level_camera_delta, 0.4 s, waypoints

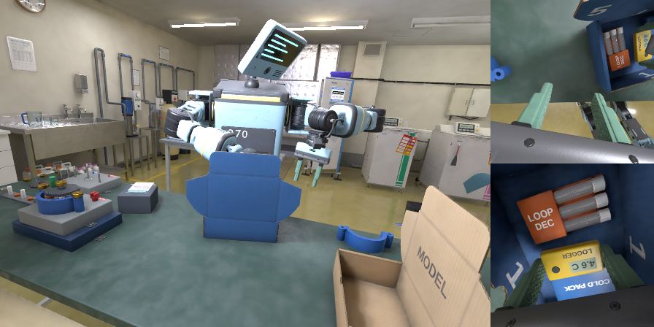R 15 405 749, 0 100 0, -4 0 -100, 71. L 221 258 755, -16 98 -8, -87 -10 48, 52. Base. Camera 449, 2 27 96, 100 -6 0

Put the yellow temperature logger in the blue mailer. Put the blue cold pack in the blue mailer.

R500527500499500500515 L508446493487551515490 B500500500
